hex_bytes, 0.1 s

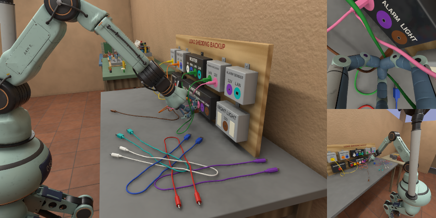R 104 349 869, 61 73 31, 52 -7 -85, 1, tips 0 -10 133, 5 2 130, -7 6 134. Base. Camera 424, -1 35 93, 100 4 0

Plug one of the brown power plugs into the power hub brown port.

80E8078167F77D97CFFF5800800800800800800800800800800800800
